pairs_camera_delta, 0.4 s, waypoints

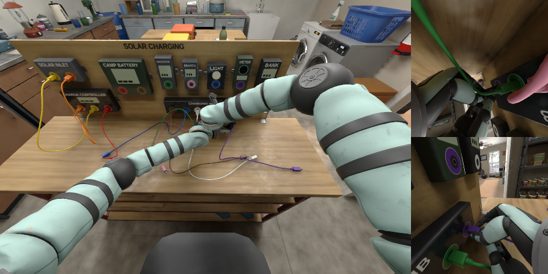R 126 -112 638, 3 -20 98, 100 2 -3, 3, tips 13 29 104, 13 51 105, 6 38 53. L 126 -97 631, 57 -81 12, -62 -52 -59, 0, tips 10 -34 104, 14 -46 106, 6 -37 57. Base. Head 0 42. Camera 505, 0 -65 -76

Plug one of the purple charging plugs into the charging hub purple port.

R: position x=+0 y=-4 z=+5 rotation rx=+0.0 ry=+0.0 rz=-0.1 grip=-3 thumb thumb_x=+4 thumb_y=+23 thumb_z=-10 index index_x=+5 index_y=-24 index_z=-12 middle middle_x=+0 middle_y=+0 middle_z=+1 | L: position x=-3 y=-12 z=+10 rotation rx=-0.1 ry=-0.3 rz=-0.2 thumb thumb_x=+4 thumb_y=-16 thumb_z=-6 index index_x=+3 index_y=+19 index_z=-8 middle middle_x=+0 middle_y=+0 middle_z=-3 | base forward=+0 left=+0 turn_left=+0.0
